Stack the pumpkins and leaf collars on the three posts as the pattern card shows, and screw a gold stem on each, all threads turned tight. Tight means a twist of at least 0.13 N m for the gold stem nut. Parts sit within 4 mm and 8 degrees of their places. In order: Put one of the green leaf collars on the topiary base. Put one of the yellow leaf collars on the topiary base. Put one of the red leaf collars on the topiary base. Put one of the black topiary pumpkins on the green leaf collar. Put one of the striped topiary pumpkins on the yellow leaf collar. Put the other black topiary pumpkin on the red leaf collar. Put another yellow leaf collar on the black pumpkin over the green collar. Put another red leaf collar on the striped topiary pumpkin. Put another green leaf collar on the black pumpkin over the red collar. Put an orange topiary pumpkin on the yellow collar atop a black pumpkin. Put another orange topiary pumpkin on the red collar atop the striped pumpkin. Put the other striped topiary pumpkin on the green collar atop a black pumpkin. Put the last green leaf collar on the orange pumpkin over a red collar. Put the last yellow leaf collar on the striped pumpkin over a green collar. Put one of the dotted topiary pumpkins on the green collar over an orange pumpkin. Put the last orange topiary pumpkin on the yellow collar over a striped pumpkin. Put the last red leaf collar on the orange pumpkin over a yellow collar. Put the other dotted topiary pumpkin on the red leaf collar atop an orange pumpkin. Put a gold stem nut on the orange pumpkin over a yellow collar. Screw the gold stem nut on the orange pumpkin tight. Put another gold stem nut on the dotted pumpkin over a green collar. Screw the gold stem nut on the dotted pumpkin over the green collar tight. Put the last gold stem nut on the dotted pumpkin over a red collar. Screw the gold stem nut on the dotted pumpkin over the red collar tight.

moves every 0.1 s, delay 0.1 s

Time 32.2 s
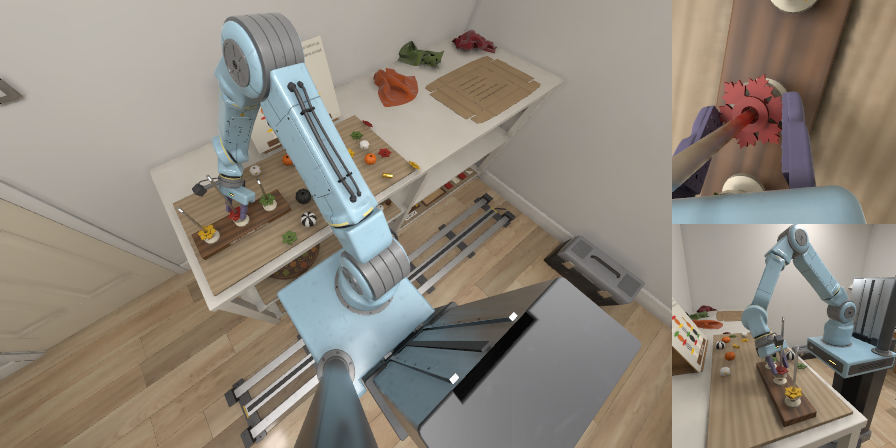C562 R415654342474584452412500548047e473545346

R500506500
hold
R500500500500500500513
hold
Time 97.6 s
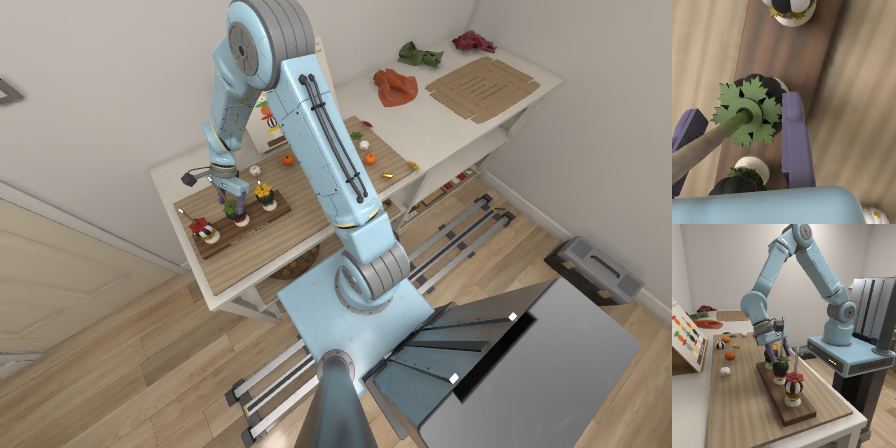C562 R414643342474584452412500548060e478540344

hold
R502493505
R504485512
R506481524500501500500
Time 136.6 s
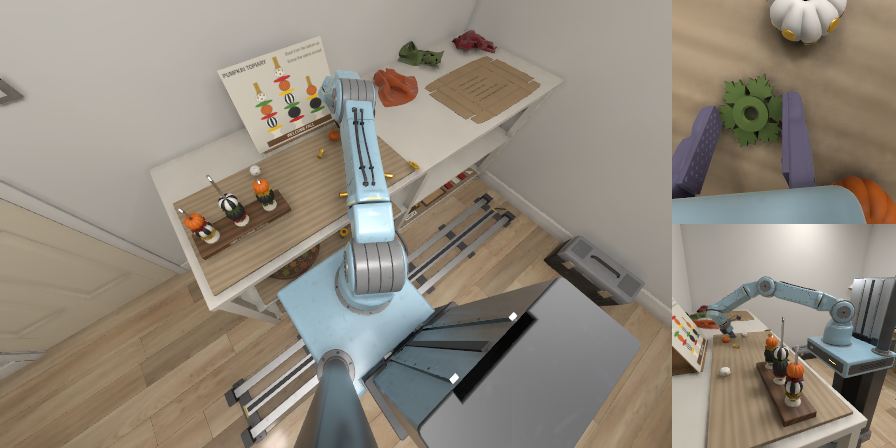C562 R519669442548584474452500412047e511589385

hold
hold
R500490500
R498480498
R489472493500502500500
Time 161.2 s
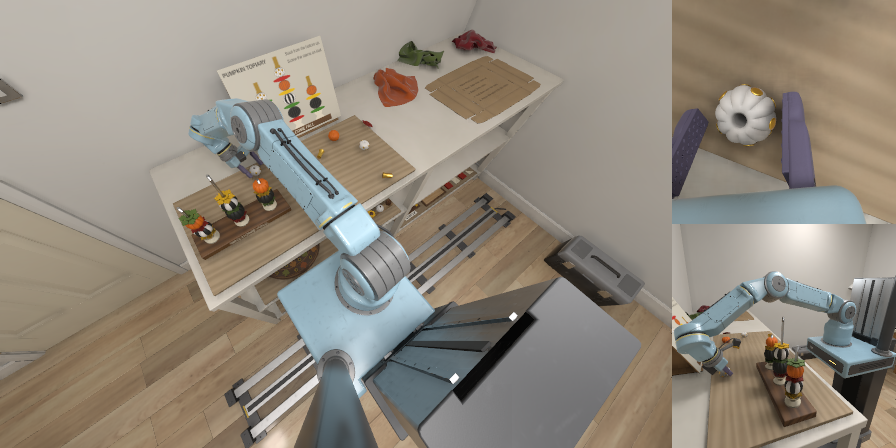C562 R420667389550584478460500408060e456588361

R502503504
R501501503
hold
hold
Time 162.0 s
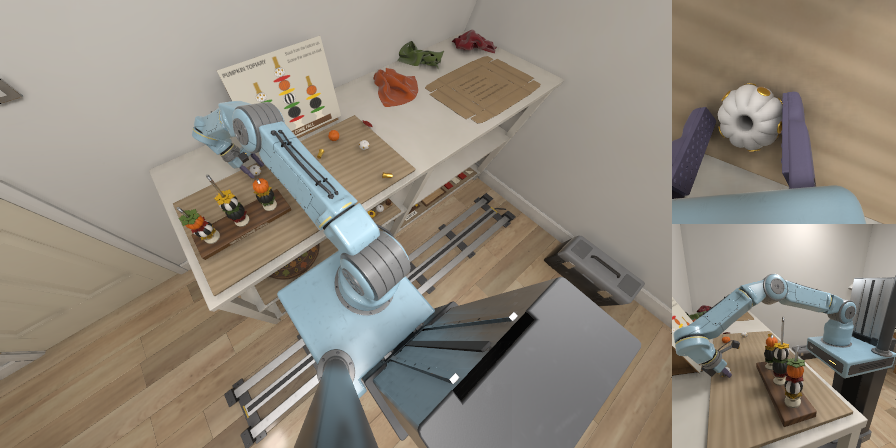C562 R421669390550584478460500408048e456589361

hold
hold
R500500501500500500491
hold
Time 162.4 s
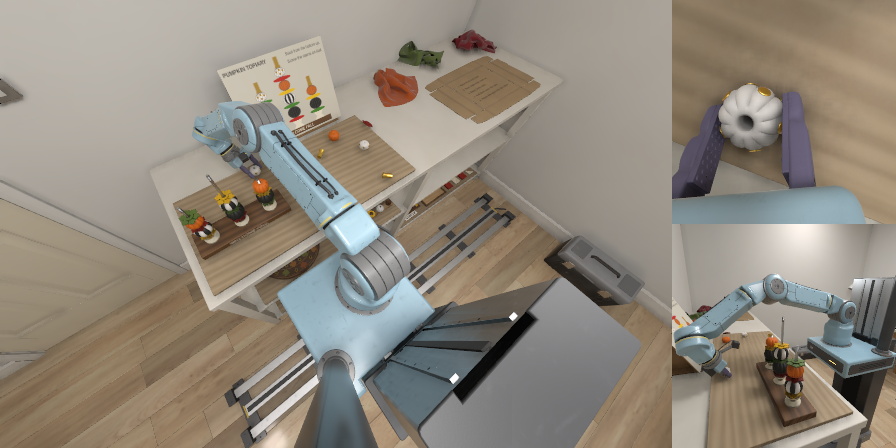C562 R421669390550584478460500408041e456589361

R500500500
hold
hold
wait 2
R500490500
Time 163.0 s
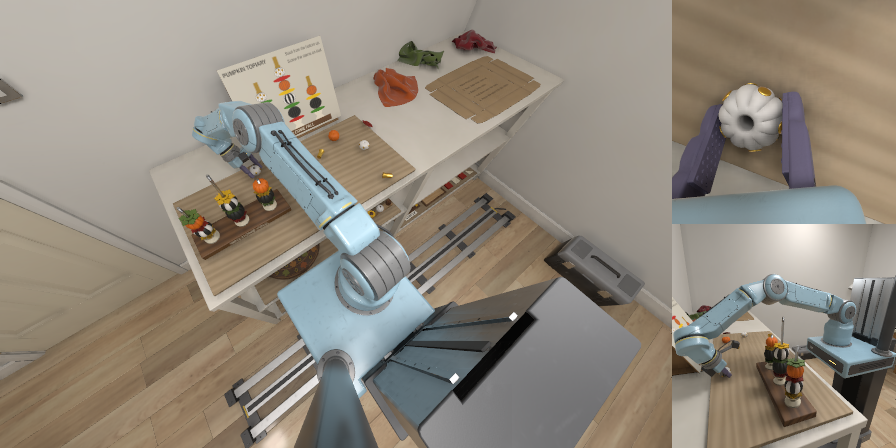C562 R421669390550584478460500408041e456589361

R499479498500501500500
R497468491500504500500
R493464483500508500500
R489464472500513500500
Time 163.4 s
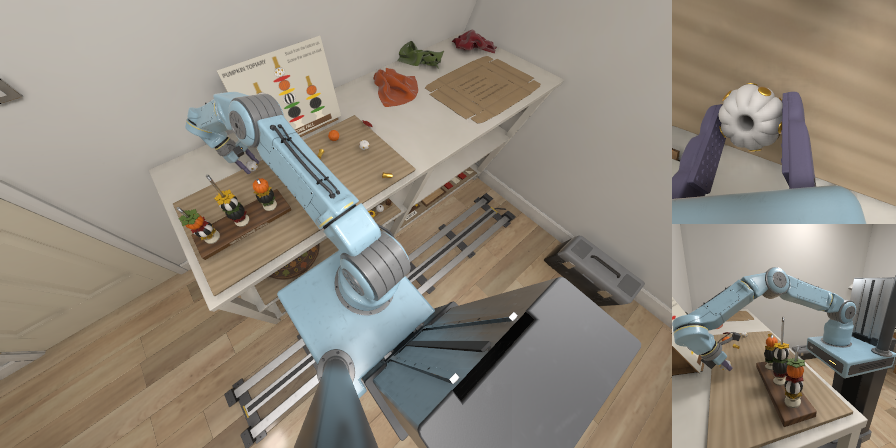C562 R419657387548584475454500411041e457580359

R486468463500517500500
R484470458499519500500e506473491
R483469458499519500500e507474491
R484469459499519500500
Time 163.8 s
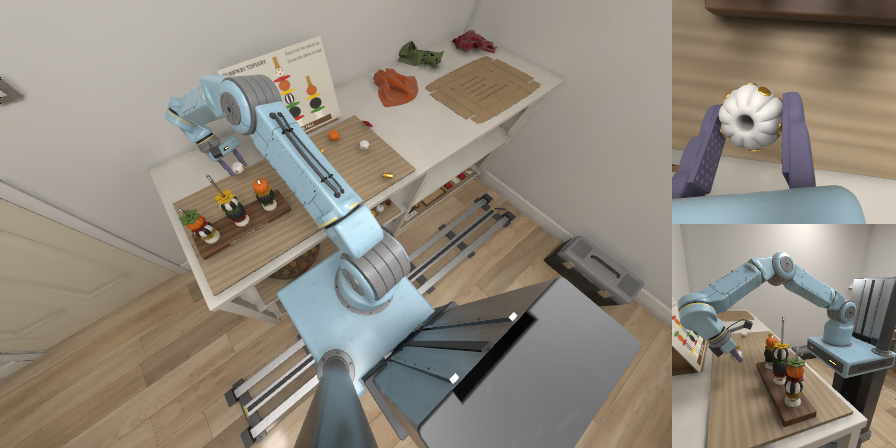C562 R414645372541584465435500424041e458571355

R484469459499519500500
R484469458499520500500
R484469458500520500500
R485469459500519500500
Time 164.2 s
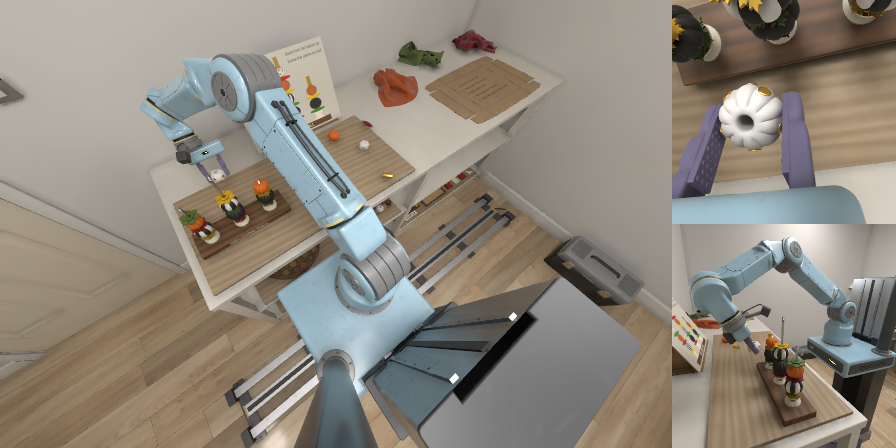C562 R407631354529584454416500446041e461559350

R485470459500519500500
R486473462499517500500
R488476466499515500500
R491481474500512500500
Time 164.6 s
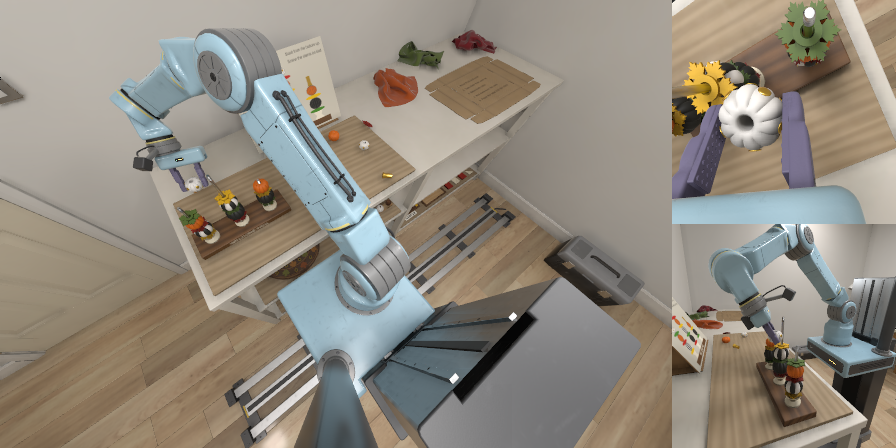C562 R401619337516584448405500470041e464547341

R493486481500509500500
R496493491
hold
hold
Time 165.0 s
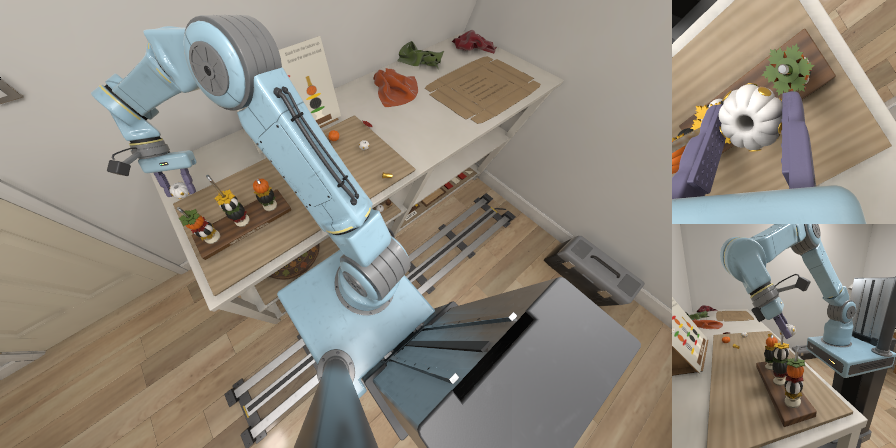C562 R399614330511584447402500481041e466542336

R497500493
R493501486
R491501483
R492501485
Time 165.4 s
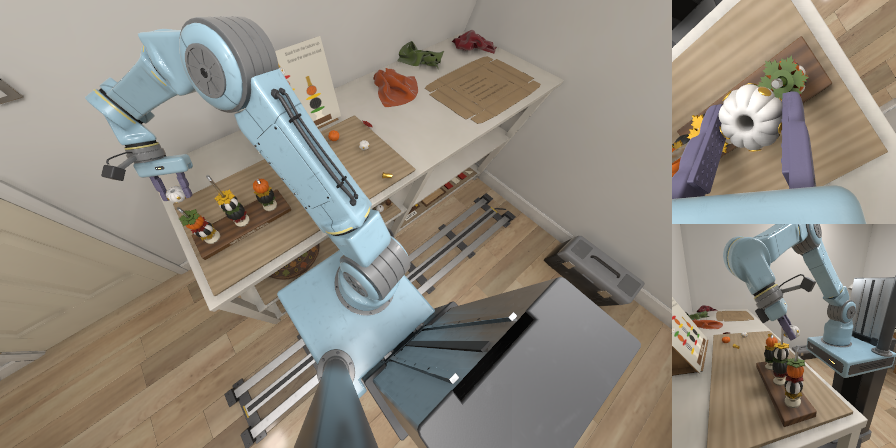C562 R397614325511584447402500480041e464542334

R494502490
R497504494
R499505498
R500506499
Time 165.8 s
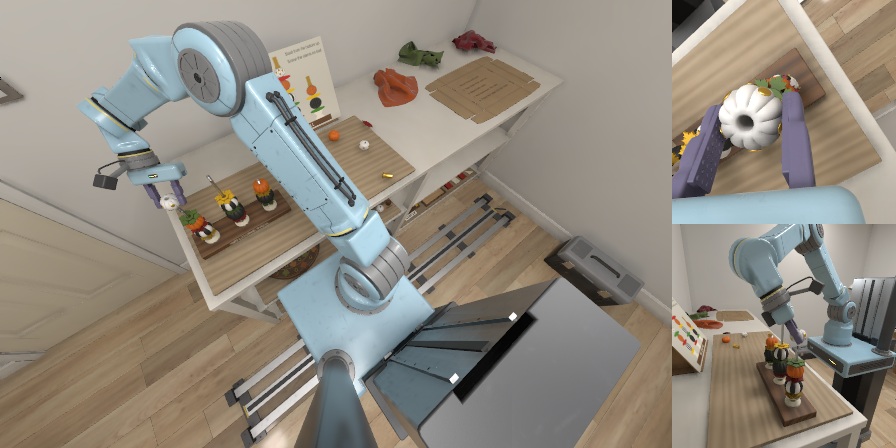C562 R395616322511584447402500480041e463542333

R500508500
R500510500
R500513500
R500515500
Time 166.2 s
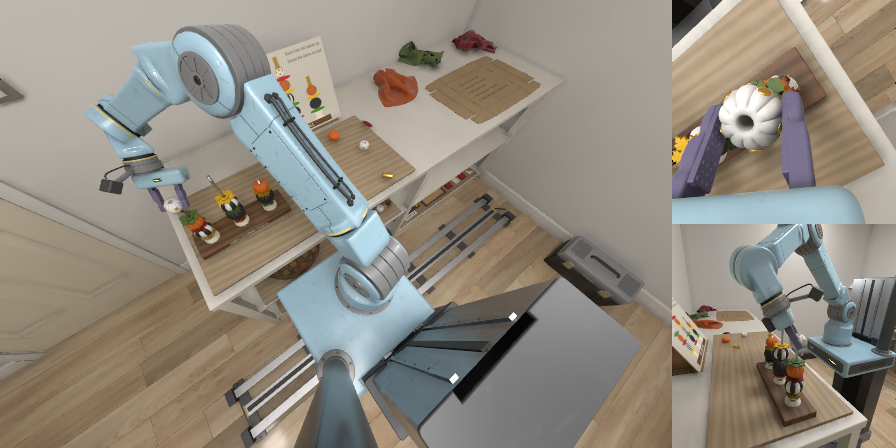C562 R395619322511584447402500480041e462543333

R500520501
R500523501
R500518500
R500509500
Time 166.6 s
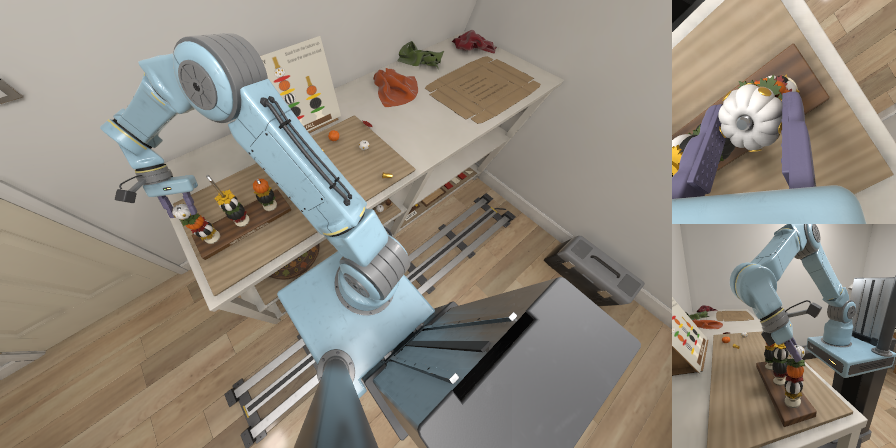C562 R395629322511584446402500480041e460547335

R500503500
R500501500500501500513
hold
hold
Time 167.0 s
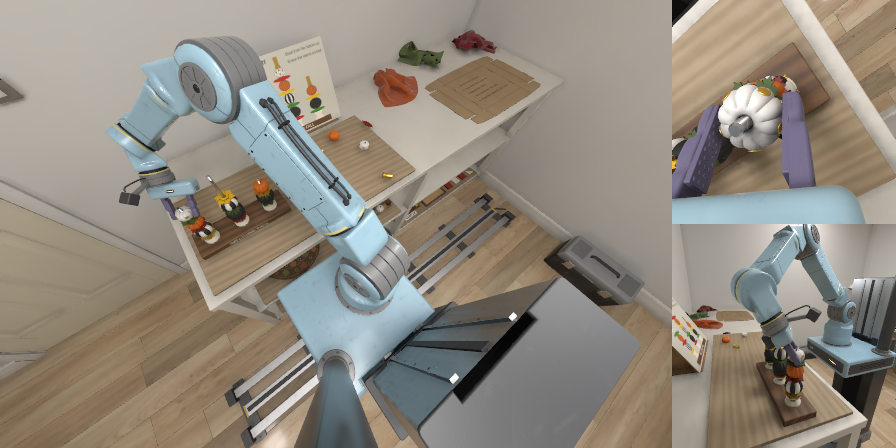C562 R395629322510584446402500481054e460547335

hold
R499500500
R497500499
R496500499
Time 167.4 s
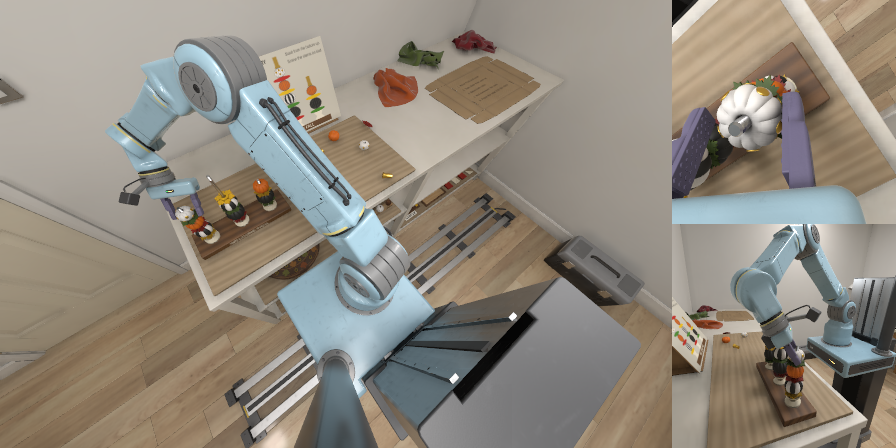C562 R395629322510584446402500481054e459547335

R497500499
R499500500
hold
hold
R499492506
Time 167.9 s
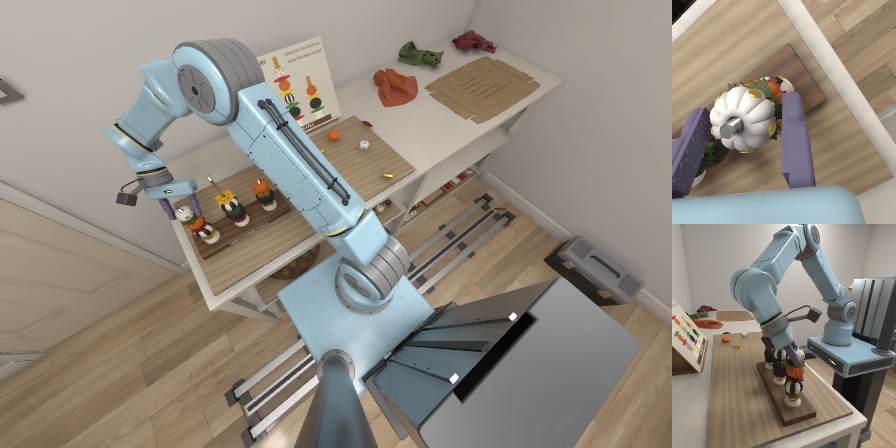C562 R394629322510584446402500481054e459548335

R500485514500499500500
R506484526500496500500
R513488535500494500500e510503516
R522495542500492500500
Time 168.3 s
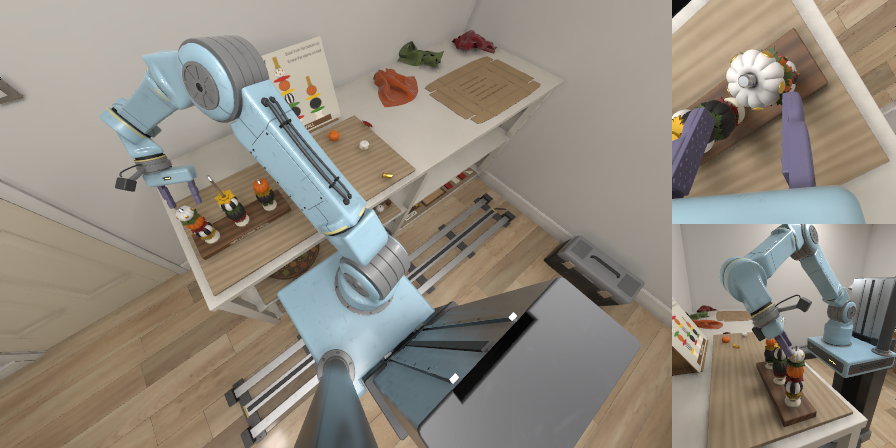C562 R395624330512584447403500477054e460547337

R529503544500490500503
R533508544500489500500
R535509543500490500504
R536510541500490500500
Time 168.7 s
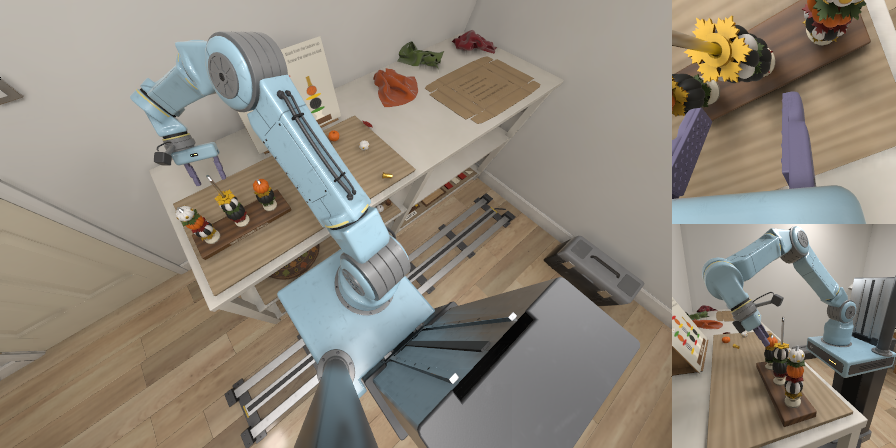C562 R409626351520584450407500462059e467550347

R537511540500489500500
R538511539500490500500
R539511539500490500504
R539512539501490500500
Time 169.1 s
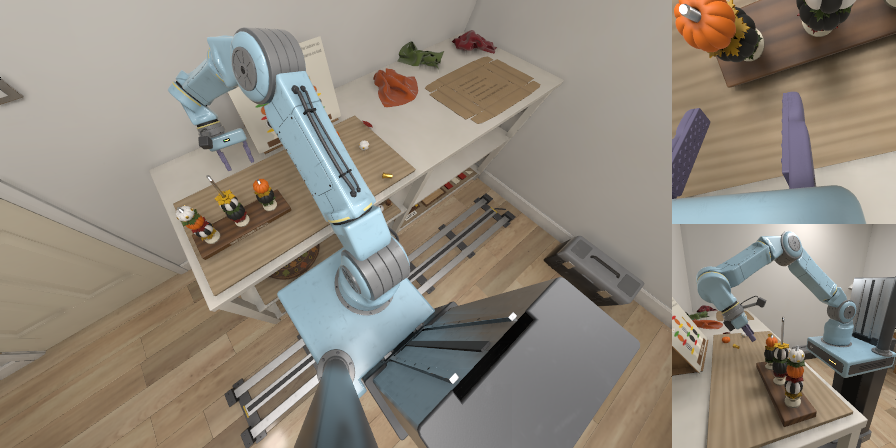C562 R426630369528584453414499448063e474552354

R539512539501490499500e516508516
R539511537500490499500e517509516
R539512538500490500500
R538512537500490500500
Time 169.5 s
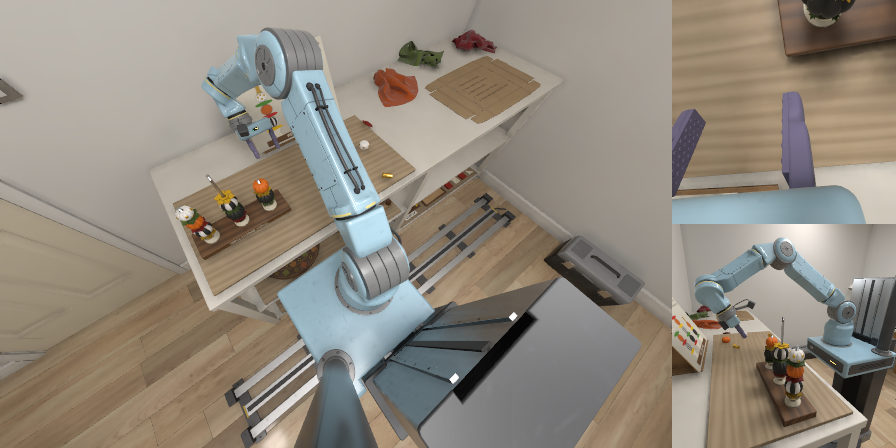C562 R442635385535584458423500436063e481555361

R540512537500490500500
R540512538500490500500
R539511537501490500500
R540512537501490500500
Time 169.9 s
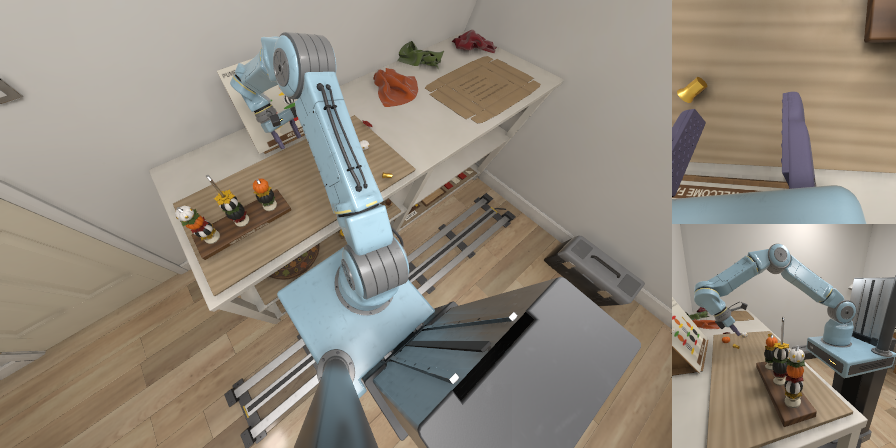C562 R457640400540584463432499426063e485558365

R540512537501490500500
R540512538500490500500e516515515
R539512537500490500500e516517515
R540512538501490500500e515517514
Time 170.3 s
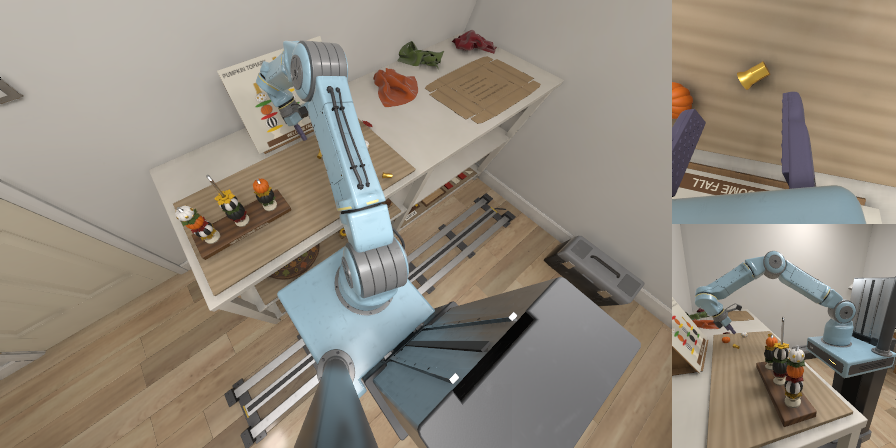C562 R475645416545584469444499417063e492564371

R539511536501491500500e514517513
R536512534500492500500e513519512
R532513530500492500500e511519511
R521515520501494499500e507516508
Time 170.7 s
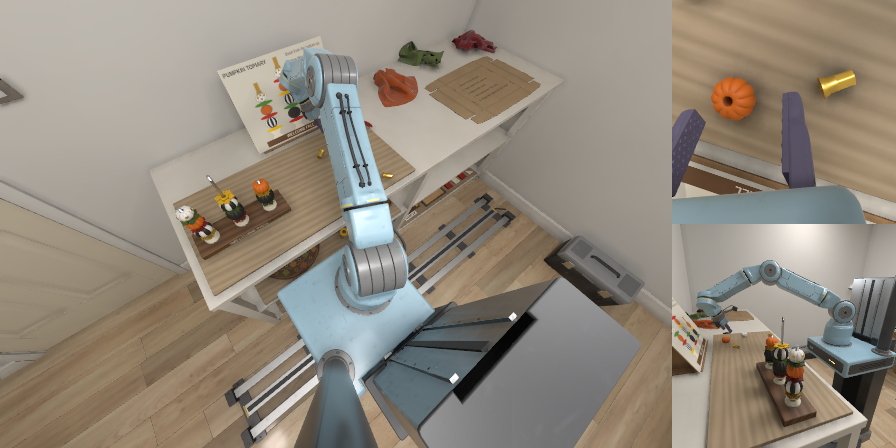C562 R491650432548584475455499410063e498572377

R511516510501497500500
R504510504
R501503502
R499500500
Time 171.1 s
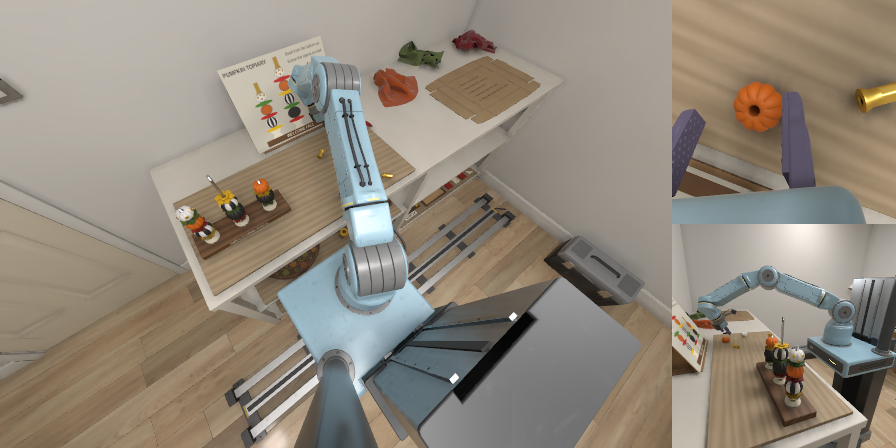C562 R495655436549584478459500409063e500578380

hold
hold
hold
R499511500
R499522500
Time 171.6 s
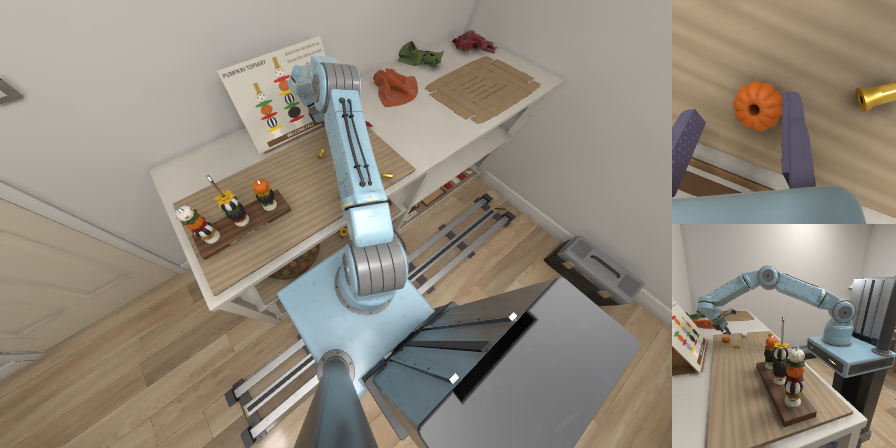C562 R495655436549584478459500409063e500578380

R499526500
R500523500
R501518501
R501512503
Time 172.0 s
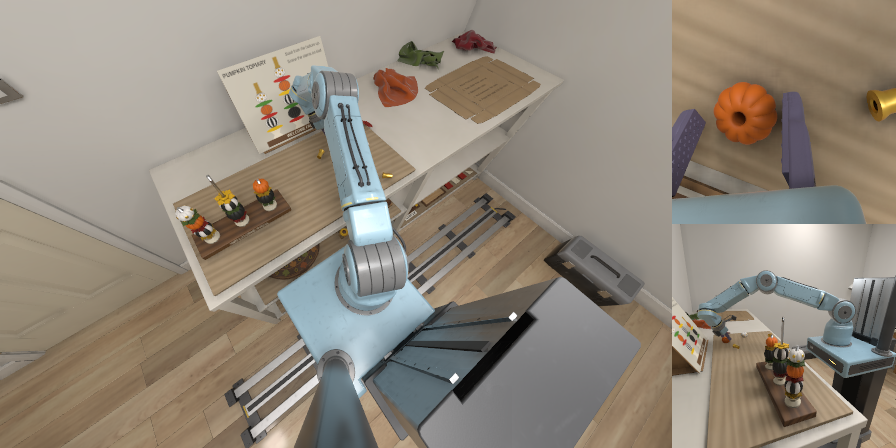C562 R495666436549584478459500409063e500585382

R502506504
R502502504
R502501503
hold
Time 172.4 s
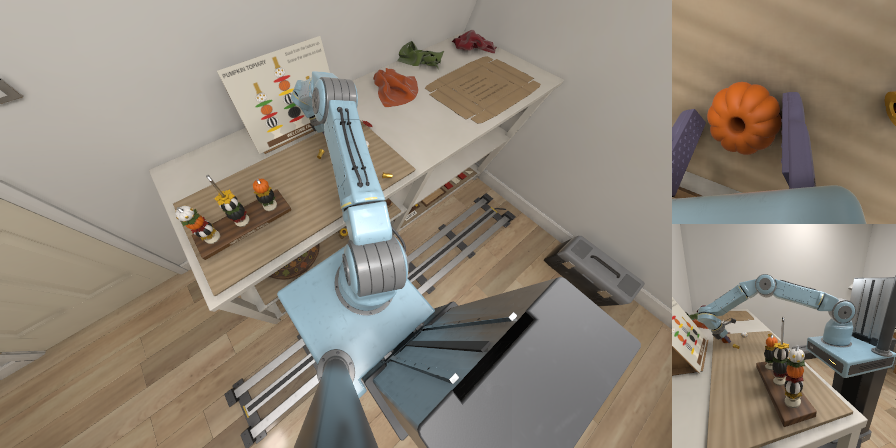C562 R496668438549584478459500409063e499587383

R500500500
R500500500500500500477
hold
hold
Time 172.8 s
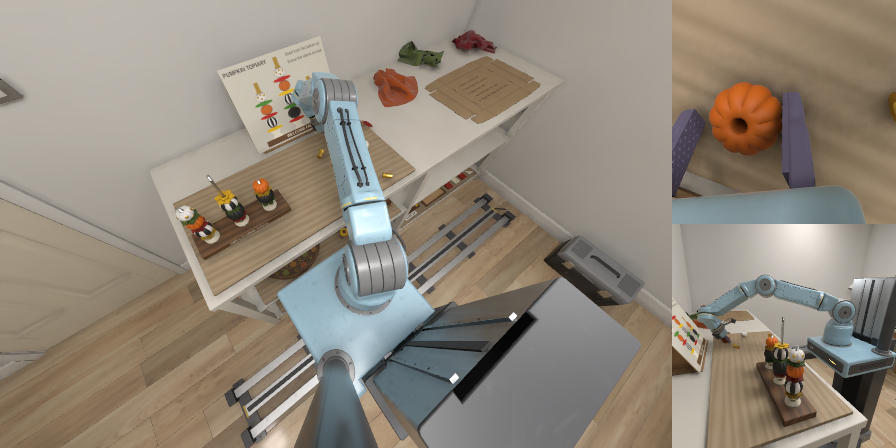C562 R496668438549584478459500409062e500588383

hold
hold
hold
hold
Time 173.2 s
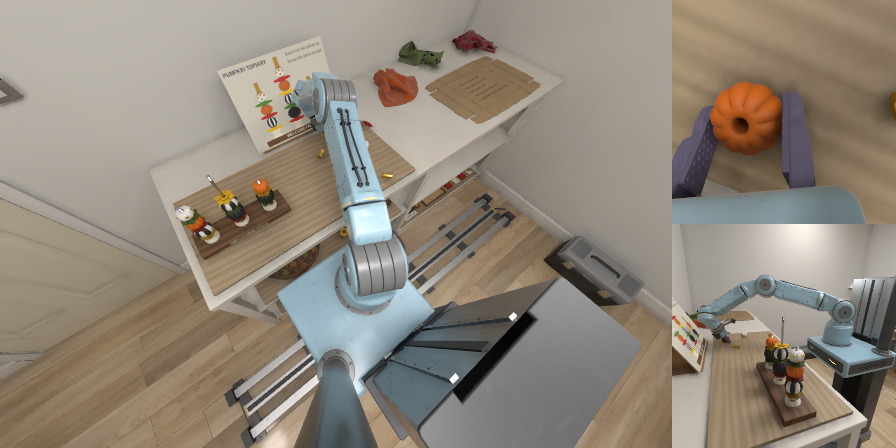C562 R496668438549584478459500409046e500588383

R500500500500500499490
hold
hold
hold
hold
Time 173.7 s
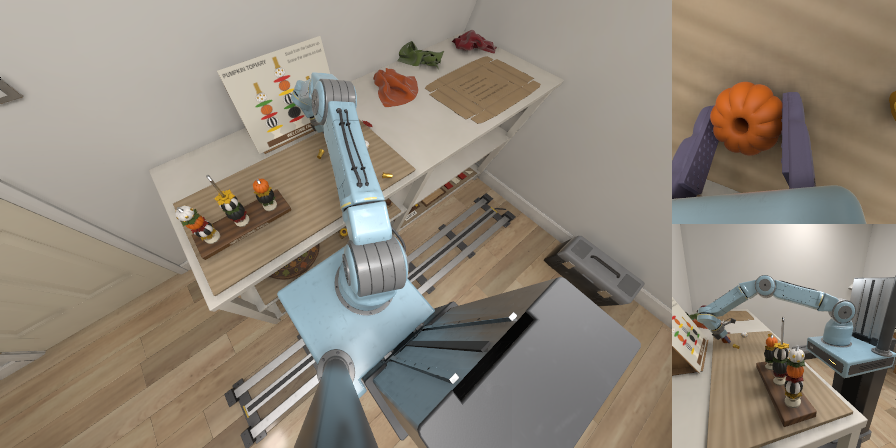C562 R496668438550584478459500409046e499588383

R500490500
R498479498
R492470492
R486466484500499500500
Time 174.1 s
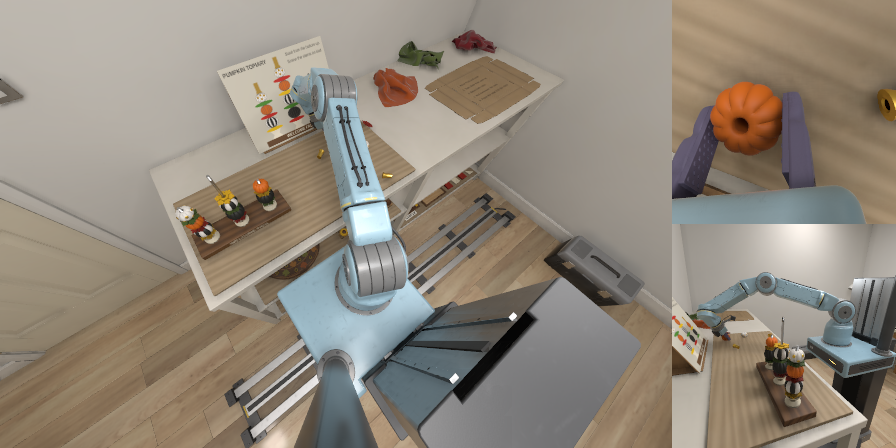C562 R494661436550584478459500409046e499582381

R477469474e497463485
R470473466
R468477464499499500500
R467477463
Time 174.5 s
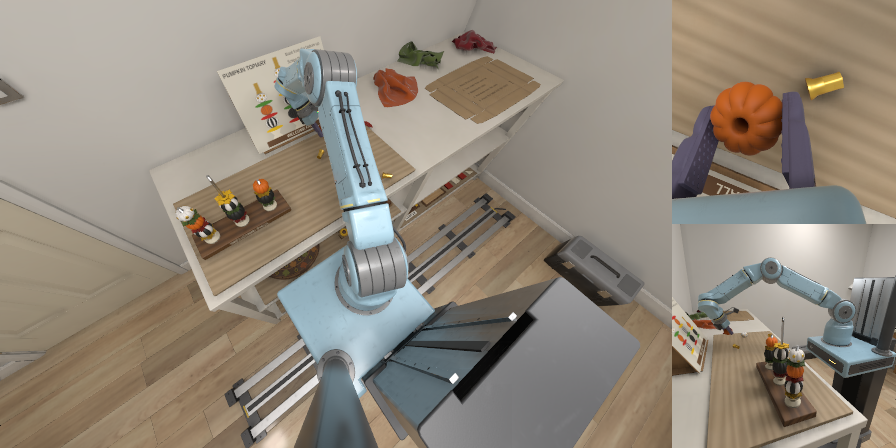C562 R483649423550584479461500408046e496566374

R468477463500499500500
R468477463
R466477462
R467477462499499500500e489480480
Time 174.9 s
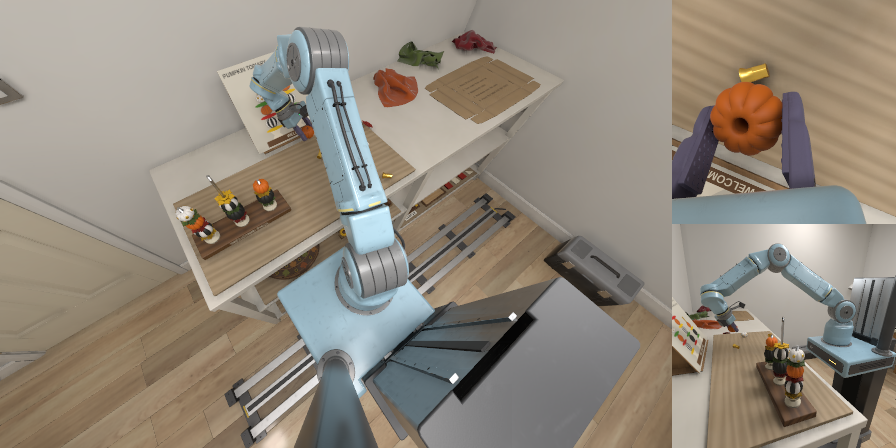C562 R471640409550584480462501408046e492557367

R468477463e490482481
R468477464500499500500e489482480
R467477463500499500500
R467477462
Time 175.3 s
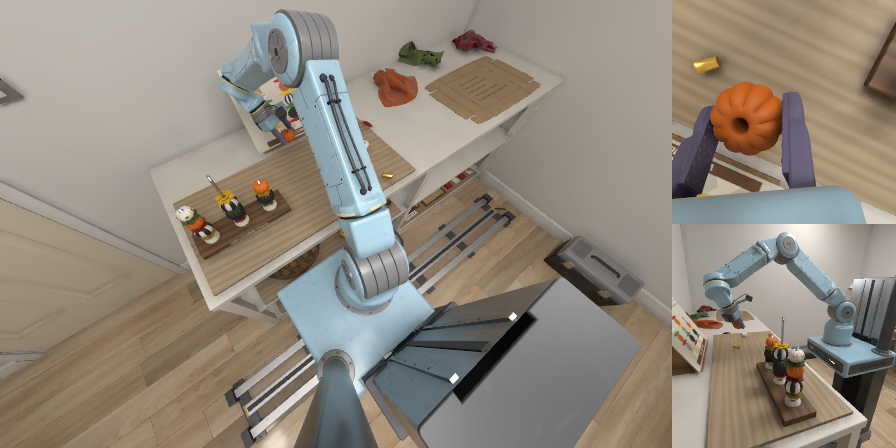C562 R455629391551584481464500407046e485547356

R468477462499499500500
R468477463
R468477462500499500500
R468478462500499500500
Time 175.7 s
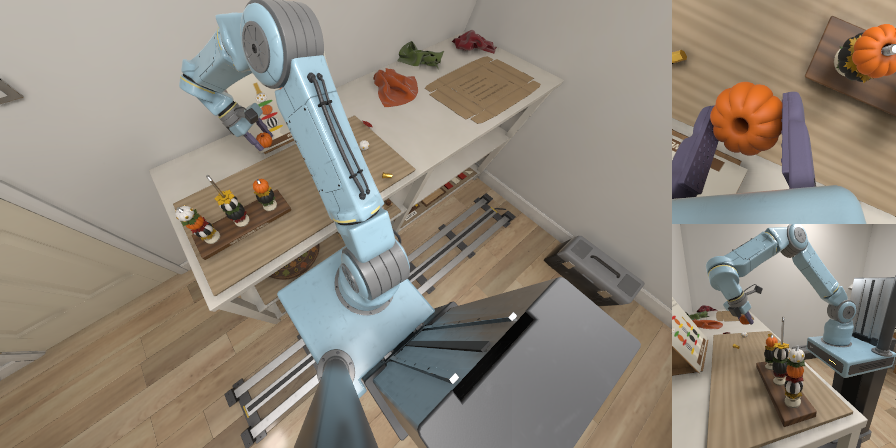C562 R443620376551584481465500406046e481542349

R468478462
R468478462500499500500e487496484
R469478462
R470478462499499500500
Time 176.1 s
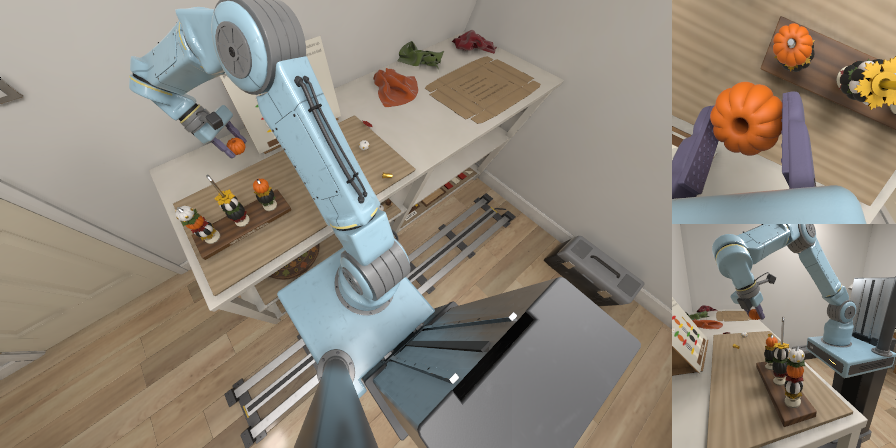C562 R428609357551584482466501406046e473538338

R471480464499499500500
R474484469
R480487476
R486491483500499500500
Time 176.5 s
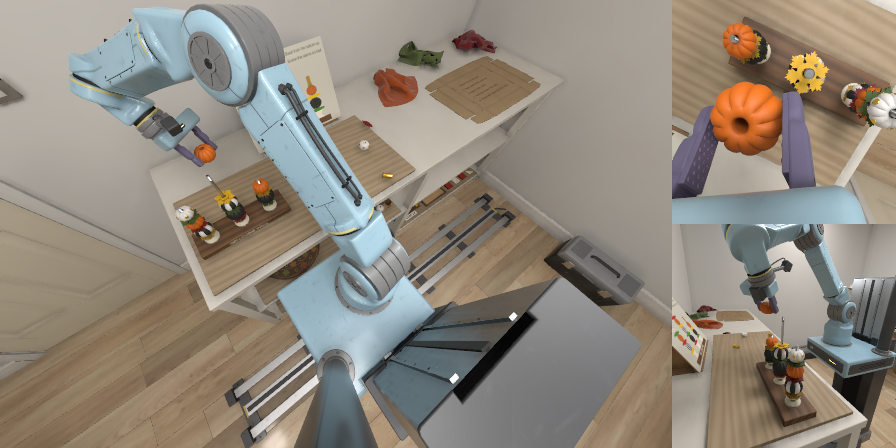C562 R418602344551584482467500406046e468538333

R493495491
hold
hold
hold
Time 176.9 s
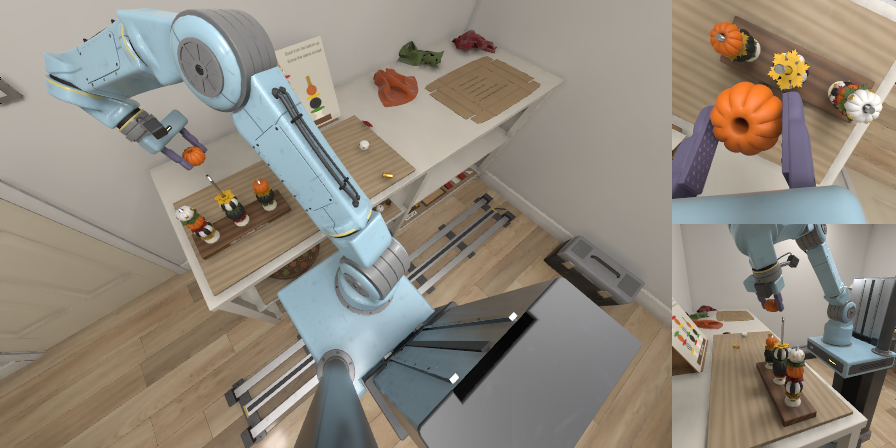C562 R415600341551584483468500405046e466538330

R505501494
R509501488
R511500485
R509500486
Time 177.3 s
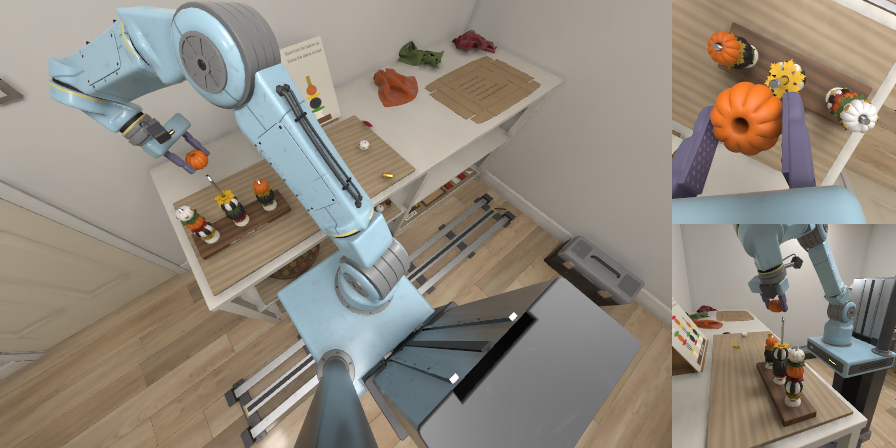C562 R419601337551584482468500405046e469535329

R507502490
R504504494
R502506498
R500507499
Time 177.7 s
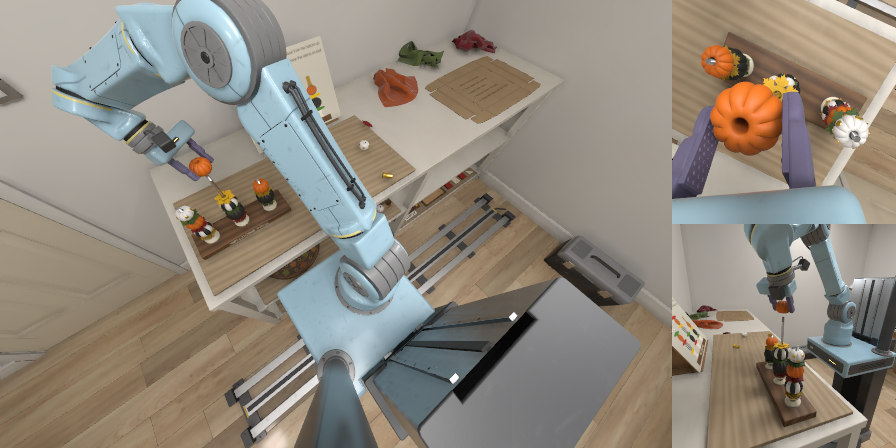C562 R421602334551584482468500405046e470534328

R500508500
R500510500
R500512500
R500515500
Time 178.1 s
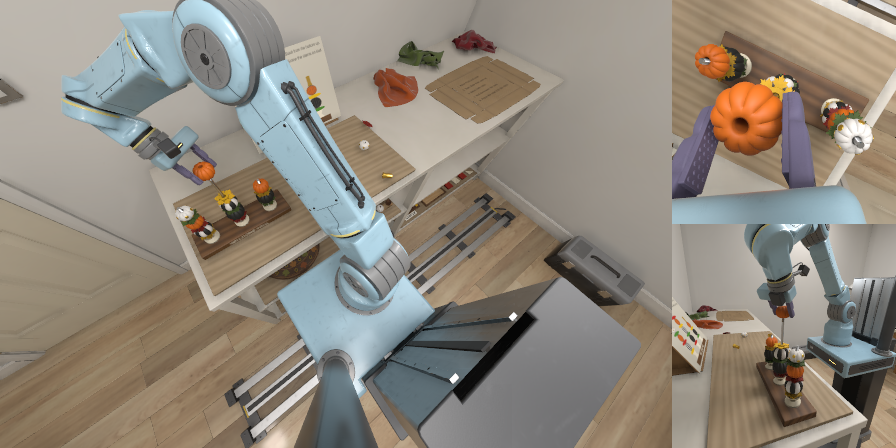C562 R421606334551584482468500405046e469535329

R500522500
R500530501e494511511
R500533501
R500532500
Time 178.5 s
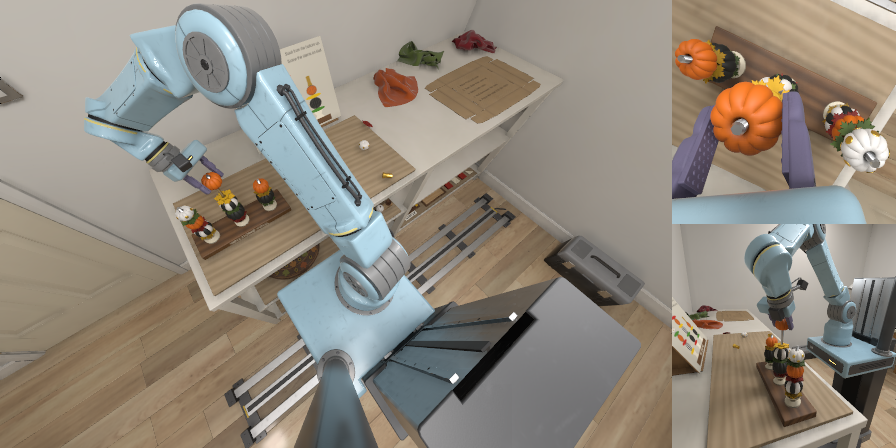C562 R421616334552584482468500405046e468538331

R500525500
R500517500
R500510500
R500505500
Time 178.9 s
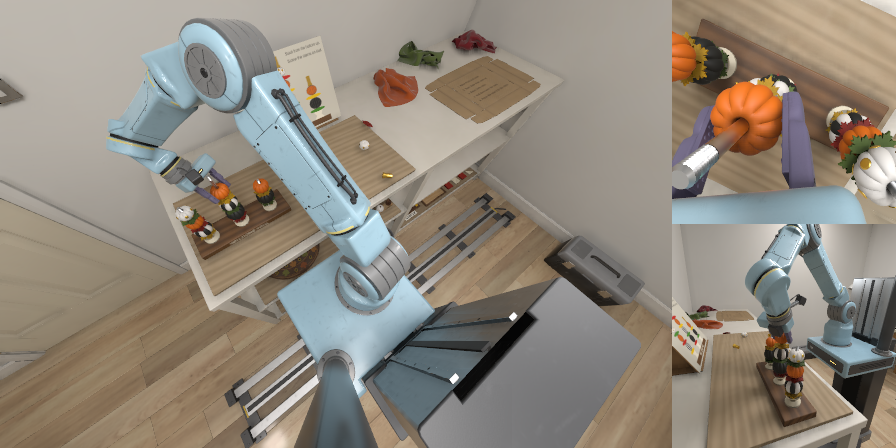C562 R421626334551584482468500405046e464542335

R500502500
R500501500500500500513
hold
hold
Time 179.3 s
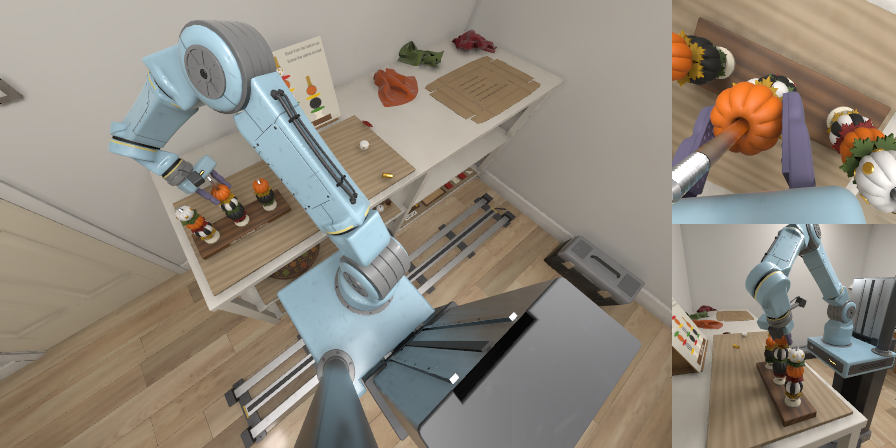C562 R421627334551584482468500405053e464543335

hold
hold
R499500498
R499500496
hold
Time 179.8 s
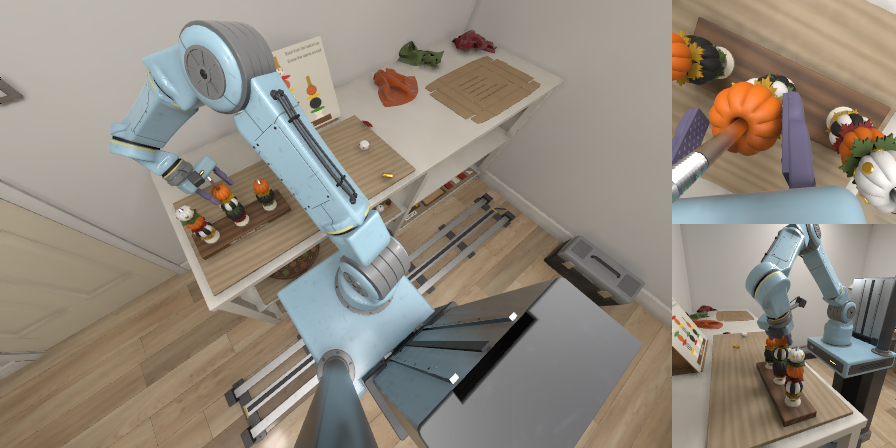C562 R420627334551584482468500405059e464543335

hold
hold
R495492502
R490483506
